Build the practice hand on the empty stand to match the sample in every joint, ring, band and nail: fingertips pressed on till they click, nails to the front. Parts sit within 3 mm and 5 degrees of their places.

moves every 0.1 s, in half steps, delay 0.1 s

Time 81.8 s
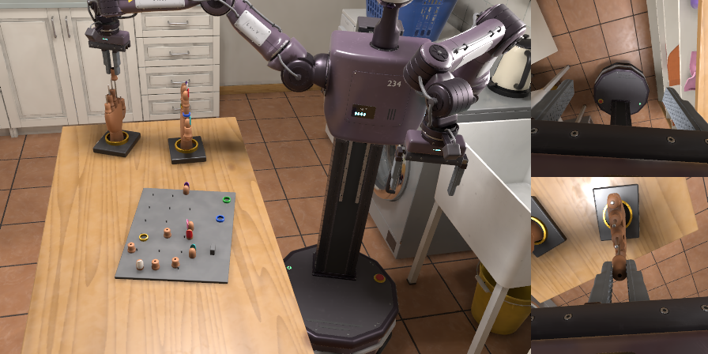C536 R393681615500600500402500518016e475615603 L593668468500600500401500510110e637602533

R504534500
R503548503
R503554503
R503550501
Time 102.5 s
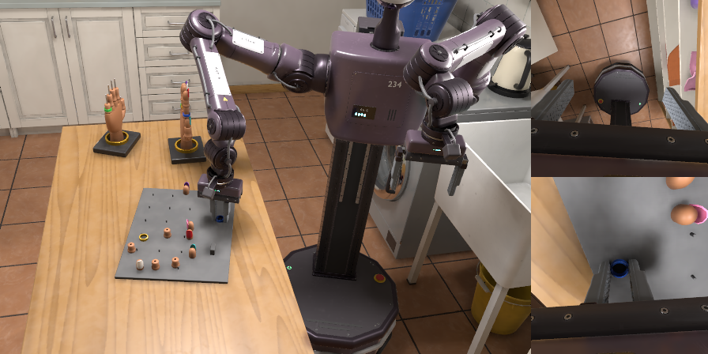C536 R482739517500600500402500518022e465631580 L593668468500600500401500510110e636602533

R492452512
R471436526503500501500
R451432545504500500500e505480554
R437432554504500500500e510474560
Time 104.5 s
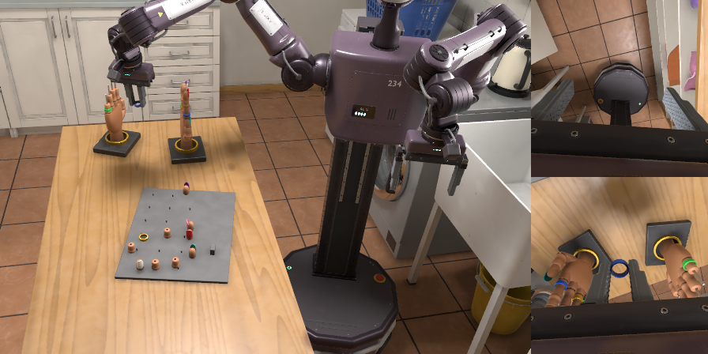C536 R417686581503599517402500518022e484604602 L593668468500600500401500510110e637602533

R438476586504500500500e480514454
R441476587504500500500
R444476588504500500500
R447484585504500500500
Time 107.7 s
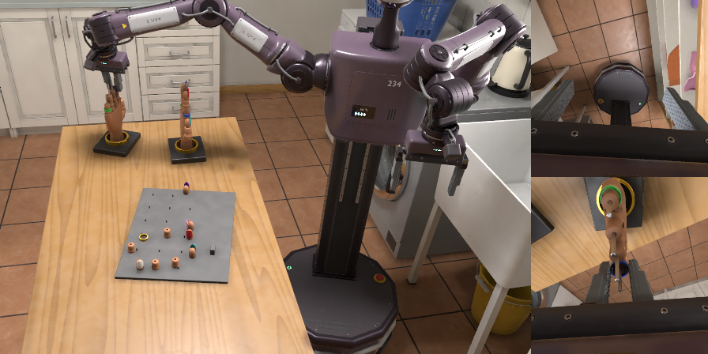C536 R393695615504597524402500518022e470619596 L593668468500600500401500510110e637602533

R505498502
hold
hold
R503506501490500502500
R503514501478500504500
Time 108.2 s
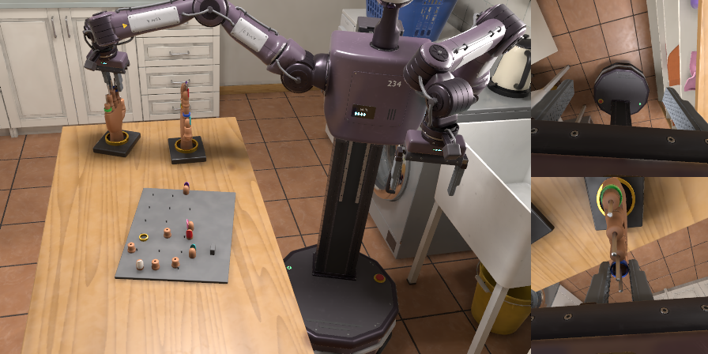C536 R394695615504597523402500518022e471619598 L593668468500600500401500510110e637602533

R503518503472500504500
R503518503474500504500
R504516500480500503500
R504514499488500502500
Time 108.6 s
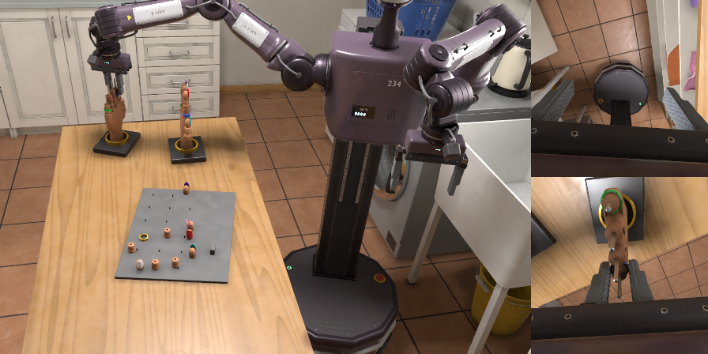C536 R394699615501600506402500518022e472620608 L593668468500600500401500510110e637602533

R502508499494500502500
R503504501
hold
R503500503
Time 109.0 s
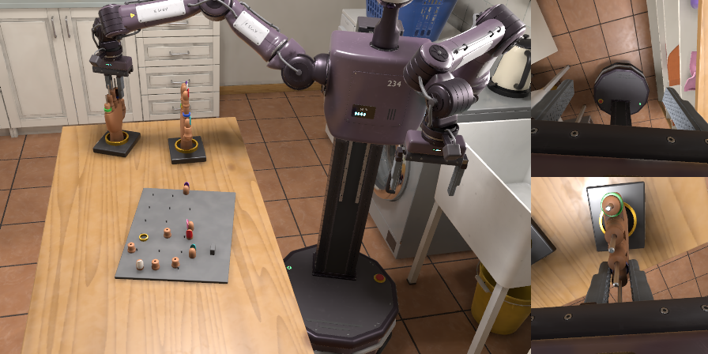C536 R394701615500600500402500518022e473621612 L593668468500600500401500510110e637602533

hold
hold
R503500501500500500510
hold
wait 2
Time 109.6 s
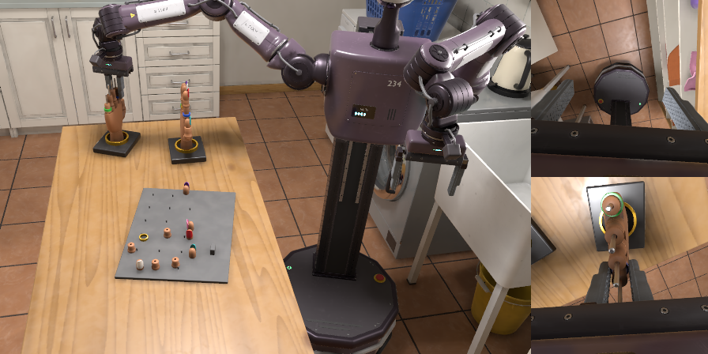C536 R394701615500600500402500518023e473621612 L593668468500600500401500510110e637602533

R503494503
R503474503
R503448501
R503420501
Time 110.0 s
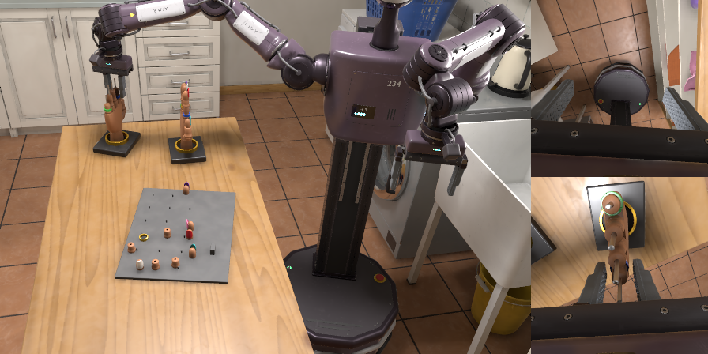C536 R394699615500600500402500518032e473620611 L593668468500600500401500510110e637602533

R504400499
R509400484500498500500
R516414464500496500500
R527448436500494500500
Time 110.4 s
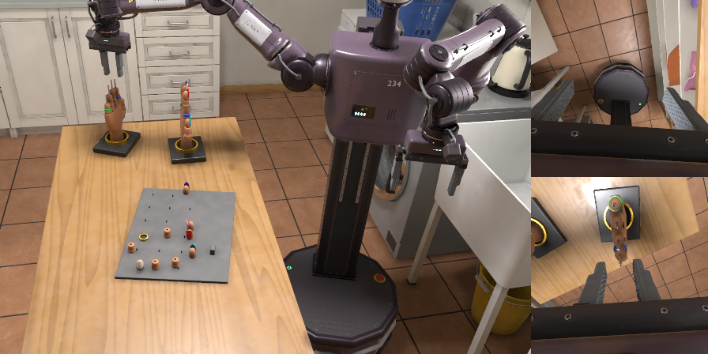C536 R394680614500600500401500517032e475614602 L593668468500600500401500510110e637602533

R536484414500494500500
R537514407499494498500
R537530407497494499500
R537536407498494501500
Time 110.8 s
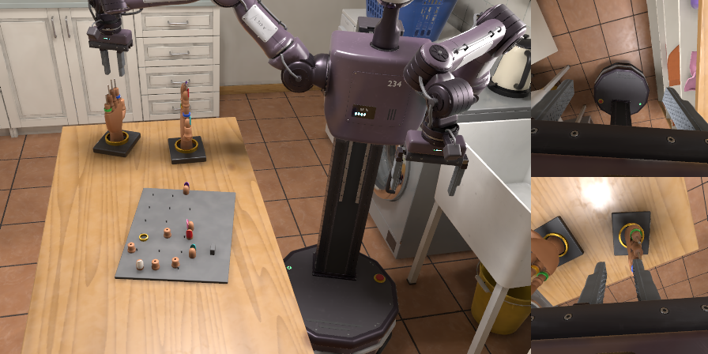C536 R400675596500600501401500513032e480607599 L593668468500600500401500510110e637602533

R537536407500494500500
R537536407500492500500
R536538405500492500500e489508489
R537538407497492499500e487510482
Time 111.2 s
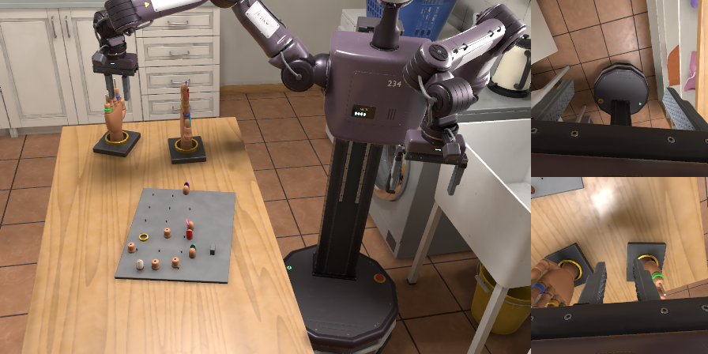C536 R408683574500600501400500507032e481608602 L593668468500600500401500510110e637602533

R535540407497490499500
R536540409498490501500
R536542409500492500500
R536542409500492500500
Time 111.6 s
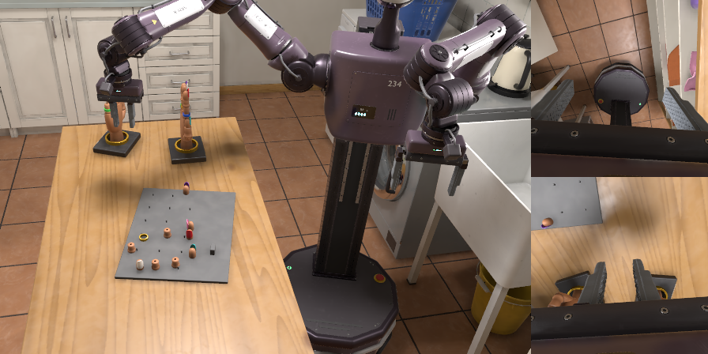C536 R415692553500600500400500501032e477610598 L593668468500600500401500510110e637602533

R534544410498490501500
R534546410498490501500
R534546410498492501500
R535546412498494501500
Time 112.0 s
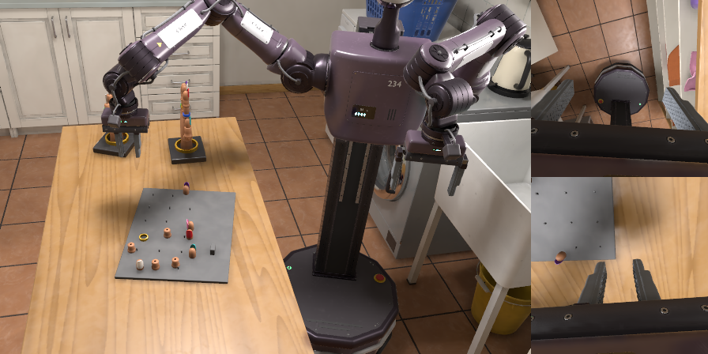C536 R422703532500600500400500494032e473615588 L593668468500600500401500510110e637602533

R535546412498494501500
R535546412500492500500
R533546413500492500500
R531548420498494501500
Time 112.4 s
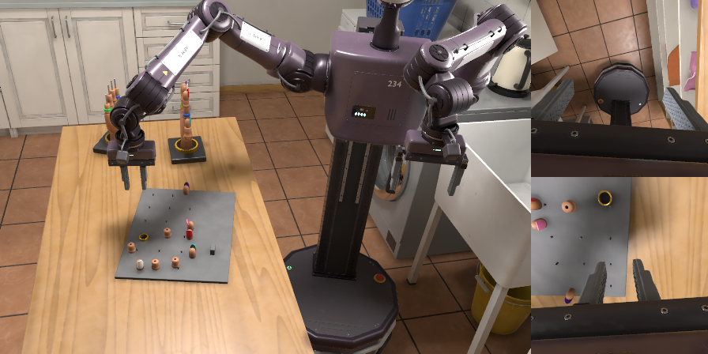C536 R429714512500600501401500488032e472621573 L593668468500600500401500510110e637602533

R527548432497496499500
R519542454497496499500
R510532477498496501500
R504516494498496501500
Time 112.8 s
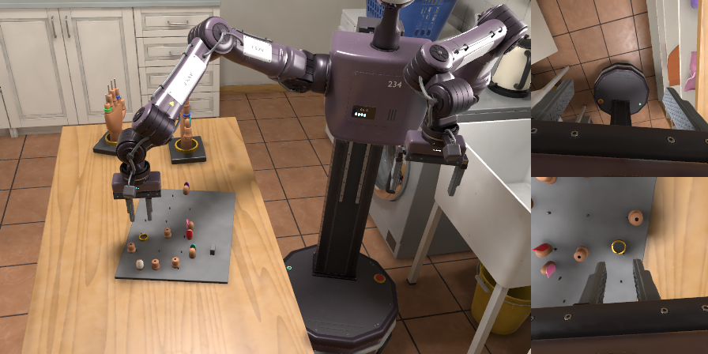C536 R434725496501600501401501485032e474628559 L593668468500600500401500510110e637602533

hold
hold
hold
hold
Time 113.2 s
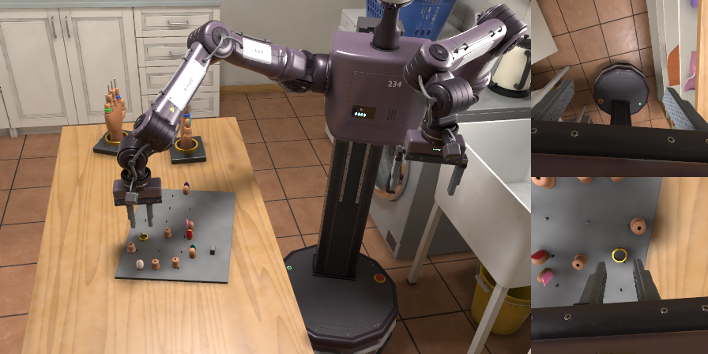C536 R435727495500600500401500483032e474629558 L593668468500600500401500510110e637602533

hold
R503518503
R503538503499500503500
R501546504
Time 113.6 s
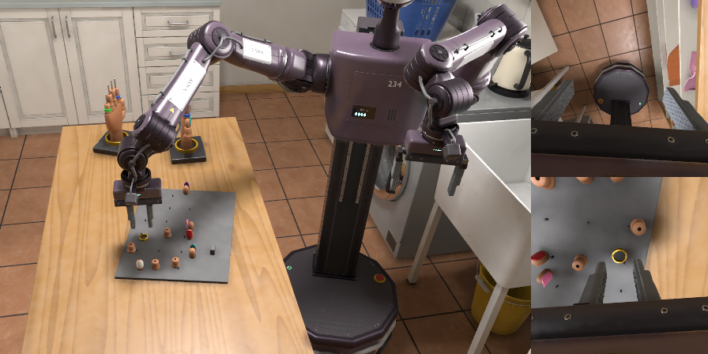C536 R435729495500600500401500483032e474630558 L593668468500600500401500510110e637602533

R501542504
R501530504
R503514501
hold
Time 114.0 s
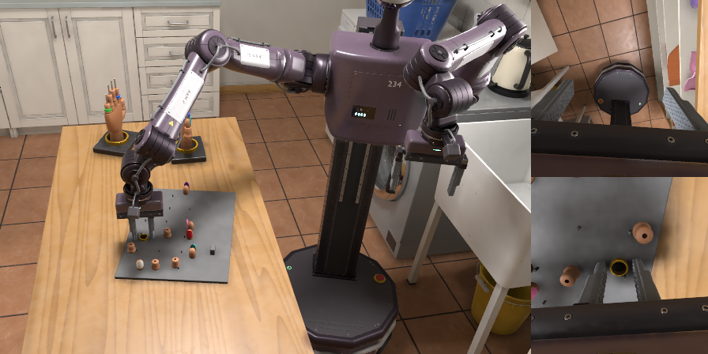C536 R435738495500600500401500483032e472634557 L593668468500600500401500510110e637602533

hold
R503496503500500500468
hold
hold
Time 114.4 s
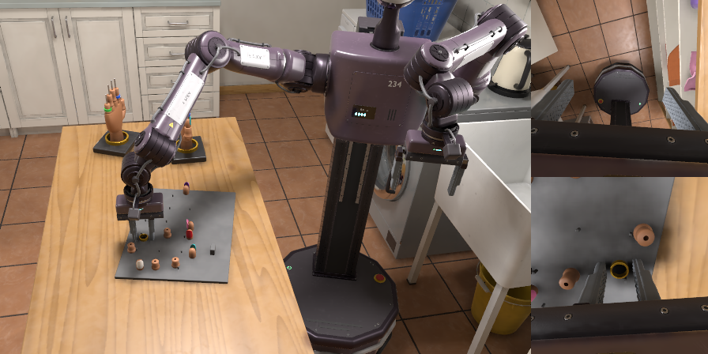C536 R435739495500600500401500483032e472635556 L593668468500600500401500510110e637602533

hold
hold
hold
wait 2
R500476506500502500500
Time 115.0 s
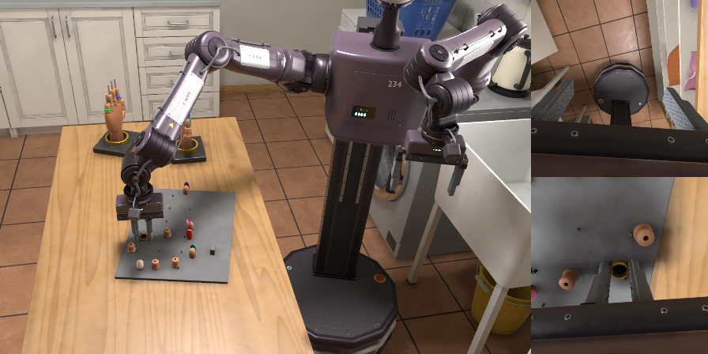C536 R435739495500600500401500483022e472635556 L593668468500600500401500510110e637602533

R498454516
R489440538503504501500
R479436564504506500500e502462533
R472438579504506500500e499464543
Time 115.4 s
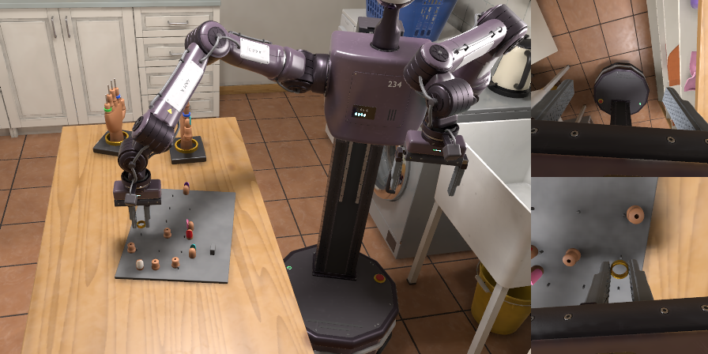C536 R432729501499600501401499485022e472630561 L593668468500600500401500510110e637602533

R468444585504506500500
R467448587506506500500
R467448587507506502500
R467448587507508502500
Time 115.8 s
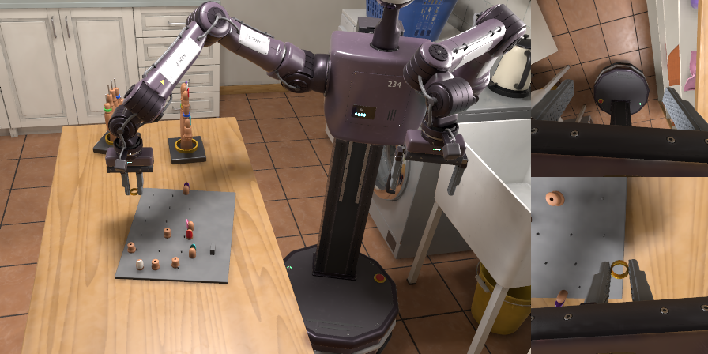C536 R425717519499600504401500490022e471623573 L593668468500600500401500510110e637602533

R468448589507508502500
R468448589507508502500
R468450589508510499500
R468452589508510499500
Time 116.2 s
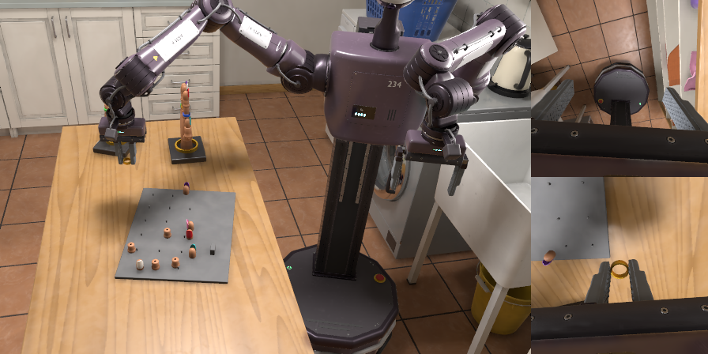C536 R418706538499600508400500496022e472617584 L593668468500600500401500510110e637602533

R467452587507510502500
R466454590507510502500
R467456592508508499500e512484491
R468458591508508499500e510488486
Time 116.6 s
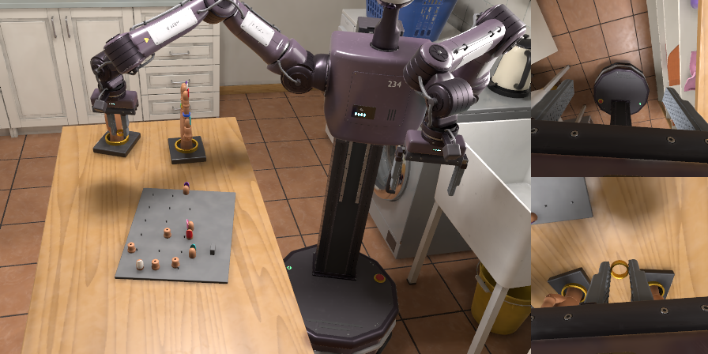C536 R410696558500599513400500504022e475613588 L593668468500600500401500510110e637602533

R466458590507508502500
R466460590507508502500
R467460592506508500500
R467460592506508500500
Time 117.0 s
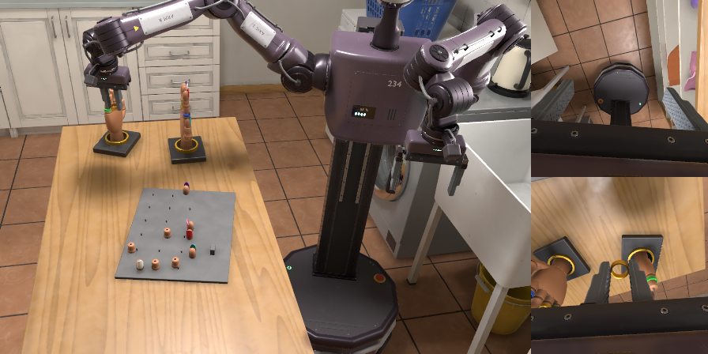C536 R402688578501598519400500510022e476611587 L593668468500600500401500510110e637602533

R466462590504508500500
R468468585504506500500
R474480578504504500500
R483496556504504500500
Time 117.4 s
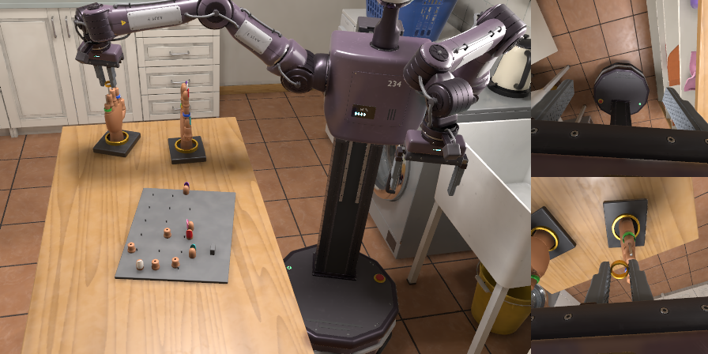C536 R394680597503598522401500515022e474615583 L593668468500600500401500510110e637602533

R490510536504506500500
R498508516
R502502506
hold
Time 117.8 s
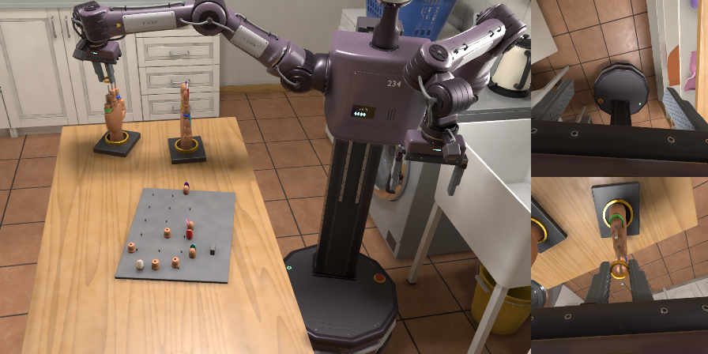C536 R392682603504597524402500518022e471619583 L593668468500600500401500510110e637602533

hold
R504516499
R503536497499500498500
R504544499
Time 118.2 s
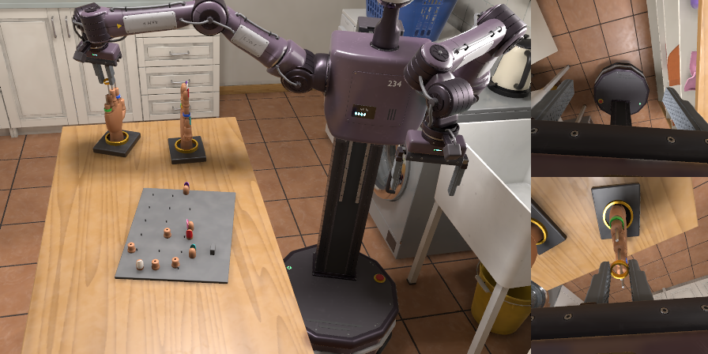C536 R392684603504597524402499518022e471619584 L593668468500600500401500510110e637602533

R503542501
R504530500
R505516502
R506506504
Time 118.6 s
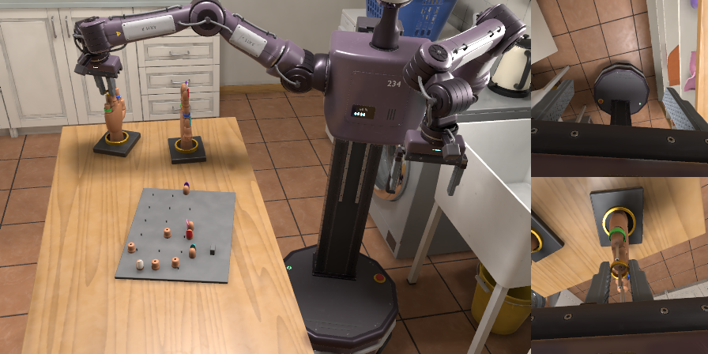C536 R392692602505597524402500518022e469622587 L593668468500600500401500510110e637602533

R505502507
R503500507
R503500507
R504504505
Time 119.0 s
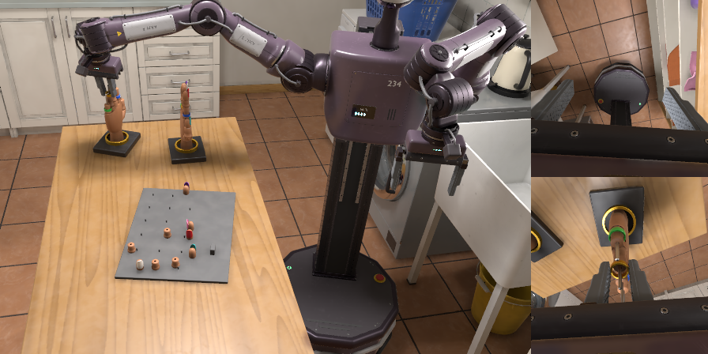C536 R392693603505597524402500518022e469622588 L593668468500600500401500510110e637602533

R504506500
hold
hold
hold
R503504501488500502500
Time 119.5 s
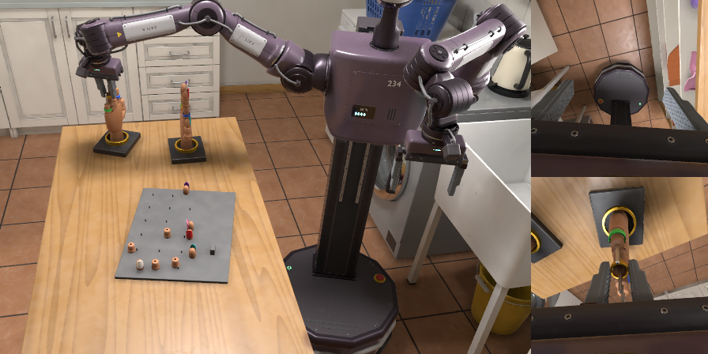C536 R392694603505597524402500518022e469622588 L593668468500600500401500510110e637602533

R503512501478500504500
R505518502474500506500
R505522502474500506500
R503518503480500503500
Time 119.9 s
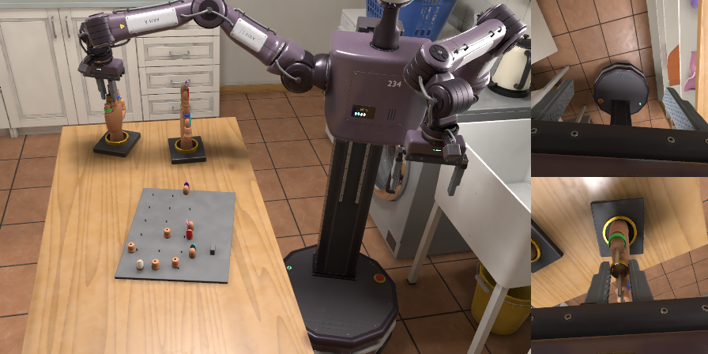C536 R392697603502599511402500518022e469621598 L593668468500600500401500510110e637602533

R503512501486500503500
R504508499
R504504500
hold
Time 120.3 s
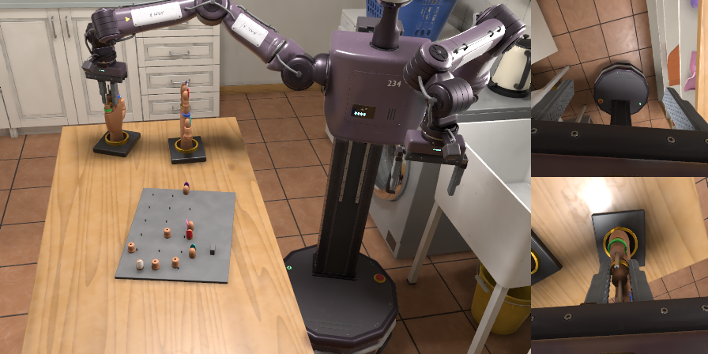C536 R392701603500600500402500518022e470622607 L593668468500600500401500510110e637602533

hold
hold
R503498503500500500510
hold
R503498501
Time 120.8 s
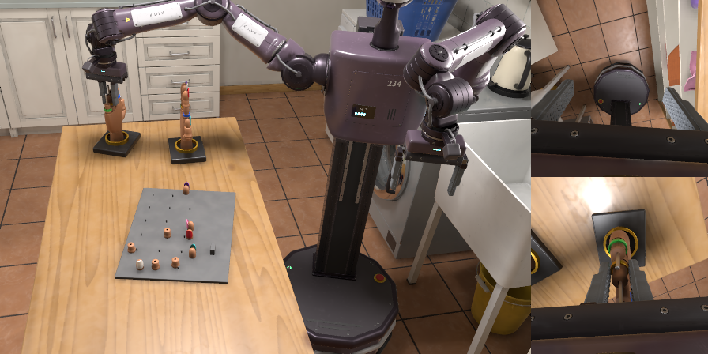C536 R392701603500600500402500518022e470622607 L593668468500600500401500510110e637602533

hold
hold
hold
R503486503
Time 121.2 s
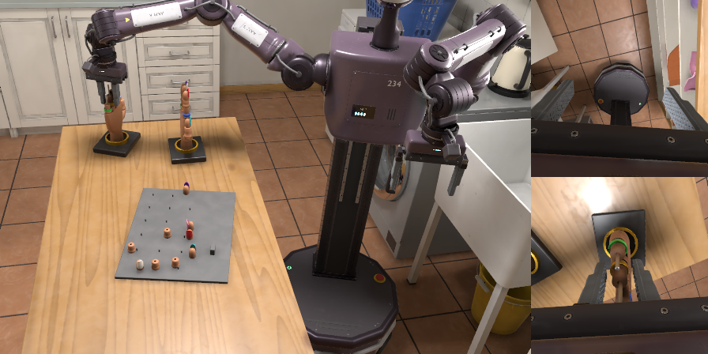C536 R392701603500600500402500518032e470622607 L593668468500600500401500510110e637602533

R503462503
R503432501
R504408500
R510408488
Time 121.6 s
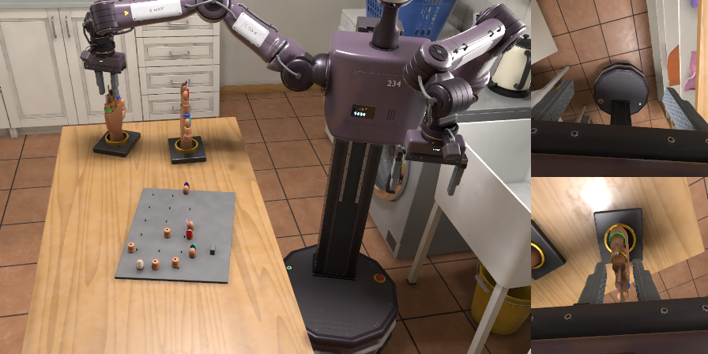C536 R392690603500600500402500518032e471620604 L593668468500600500401500510110e637602533

R523428465
R536462443
R548496424499500498500
R555518413e524476519
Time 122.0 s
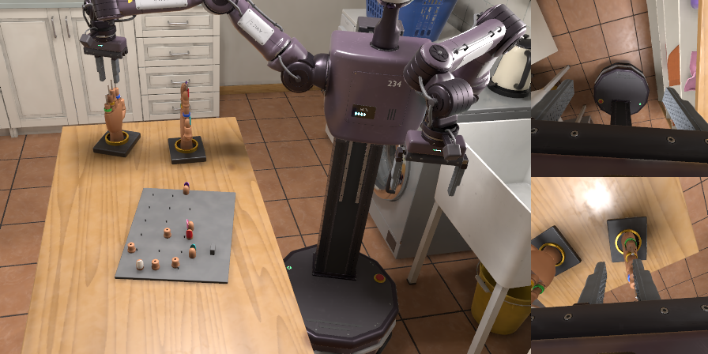C536 R397678593499600500402499518032e476612598 L593668468500600500401500510110e637602533

R556528412e521480522
R555532413e509494518
R554534411
R554536411498500501496
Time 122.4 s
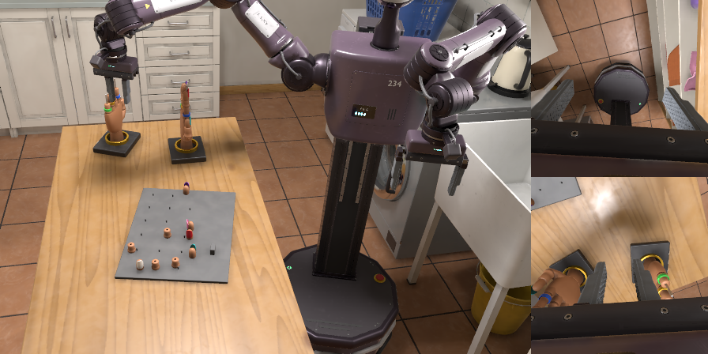C536 R408685573500600500402500518032e480608603 L593668468500600500401500510110e637602533

R553536414
R553536414
R553538414
R553538415
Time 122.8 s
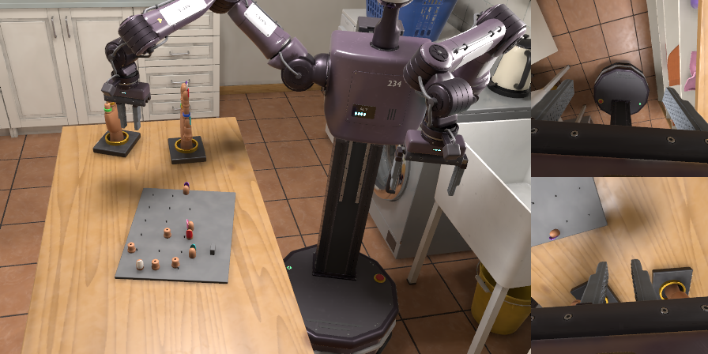C536 R420693553499600500402500518028e478611604 L593668468500600500401500510110e637602533

R553540415
R552542416
R550544417e481522445
R552546416e487520437
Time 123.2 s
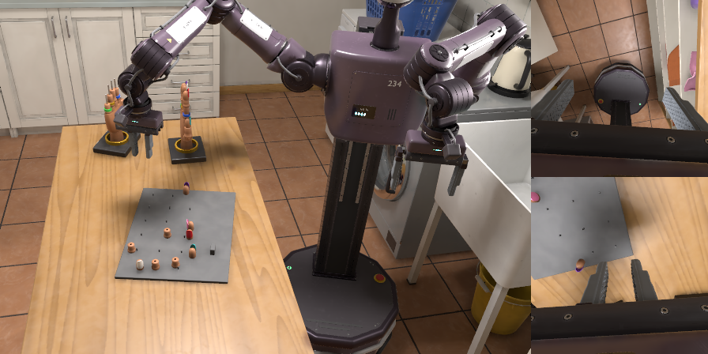C536 R430703533500600500402500518028e473616597 L593668468500600500401500510110e637602533

R552546416
R552544416
R550544417
R547548422
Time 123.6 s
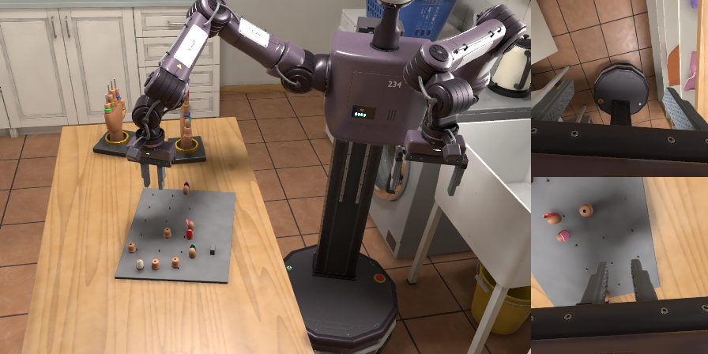C536 R441714514500600500402500518028e470620584 L593668468500600500401500510110e637602533

R542548430
R533546447
R522538468
R510524488
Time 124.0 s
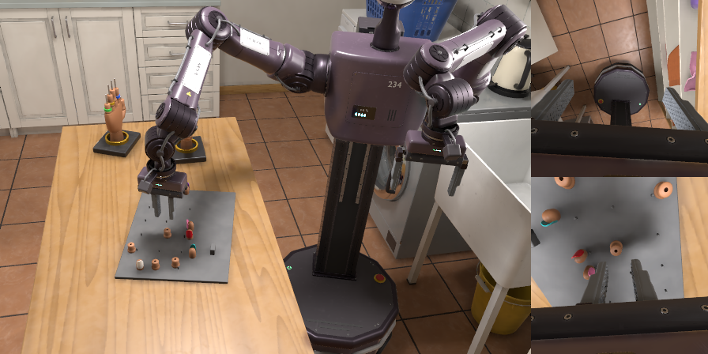C536 R449725500500600500402500518028e471625569 L593668468500600500401500510110e637602533

R504506499
R503498501
hold
hold
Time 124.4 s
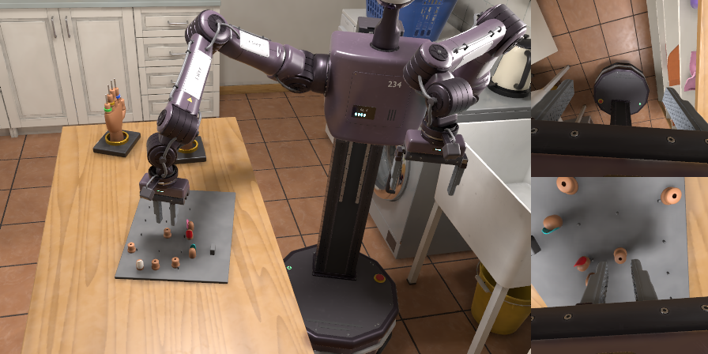C536 R450727499500600499402500518028e471626567 L593668468500600500401500510110e637602533

hold
hold
R499496503
hold
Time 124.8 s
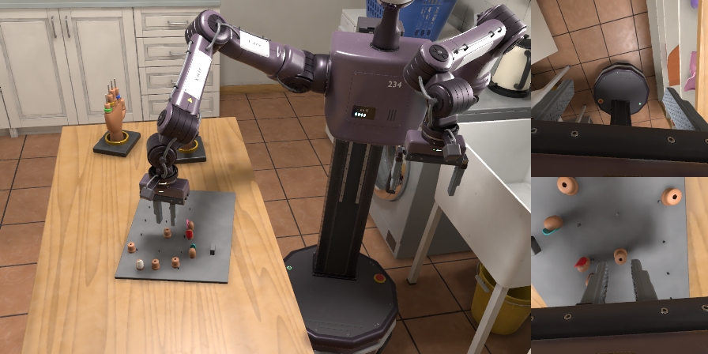C536 R450727499500600499402500518028e471626567 L593668468500600500401500510110e637602533

hold
R503498503
hold
R503500503
R501514504502500499500
R501530504
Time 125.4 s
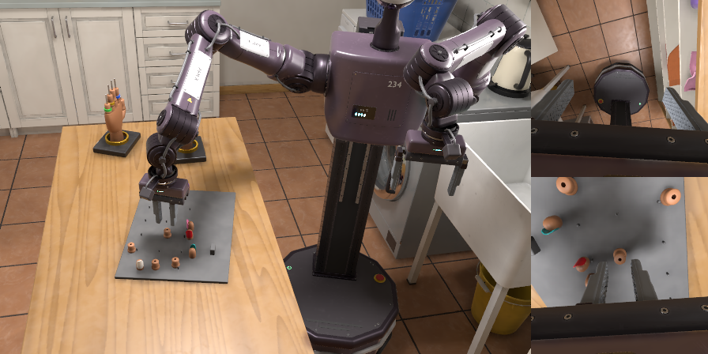C536 R450727499500600499402500518028e471626567 L593668468500600500401500510110e637602533

R503538501
R503536503
R501524504
R501512504
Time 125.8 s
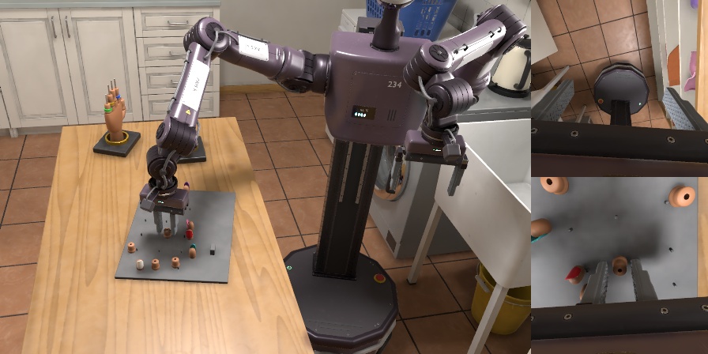C536 R449736499500600501402500518028e471630564 L593668468500600500401500510110e637602533

hold
hold
R503498501500500500472
hold
hold
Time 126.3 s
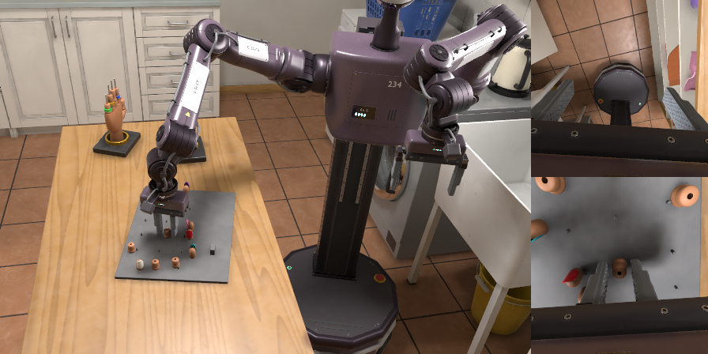C536 R449737499500600500402500518028e470631564 L593668468500600500401500510110e637602533

hold
hold
hold
hold
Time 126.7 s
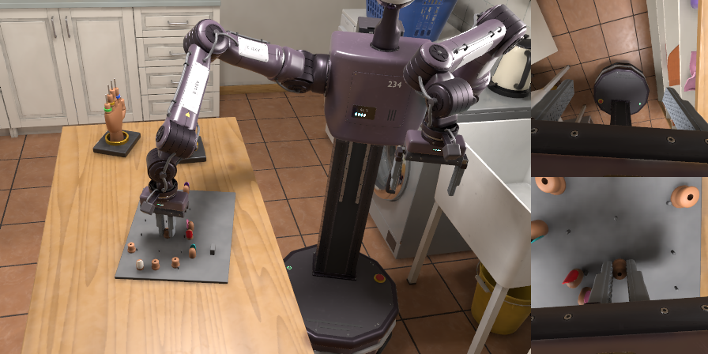C536 R449737499500600500402500518016e470631564 L593668468500600500401500510110e637602533

hold
R499474509
R494450519
R482436541
R469432565e494472558
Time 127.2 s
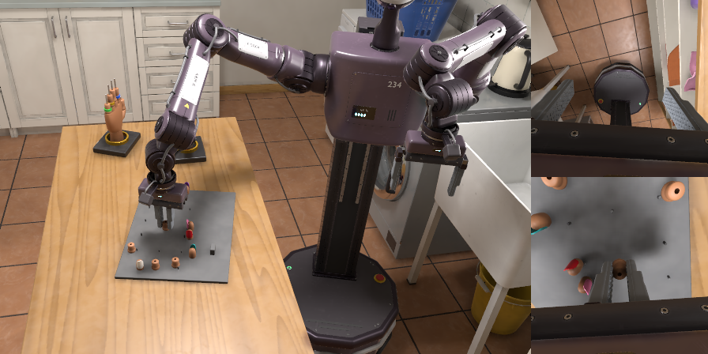C536 R448730501500600500402500518016e470628567 L593668468500600500401500510110e637602533

R462436581e495474566
R459442588e498480567
R457446589e502482566
R457446589e508478559
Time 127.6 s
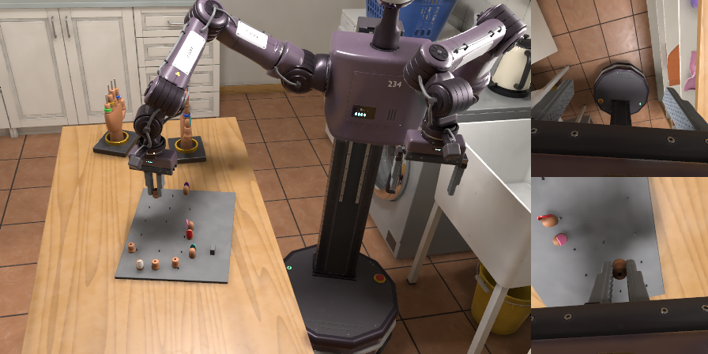C536 R439717519500600499402500518016e469623583 L593668468500600500401500510110e637602533

R457444589
R457444589
R457446589
R455446590
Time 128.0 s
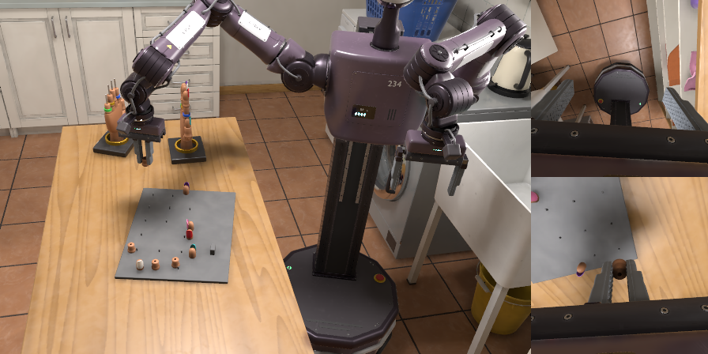C536 R429705538500600500402500518016e471618597 L593668468500600500401500510110e637602533

R455448590
R455450590
R456452592
R456452592e522476502
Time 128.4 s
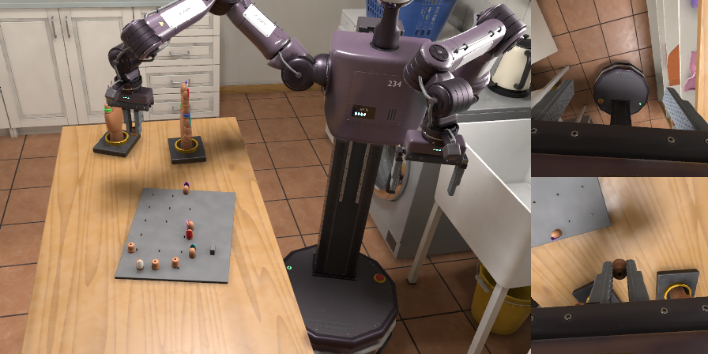C536 R419694558500600500402500518016e477613605 L593668468500600500401500510110e637602533

R455454590
R455456590
R456458592
R456456592
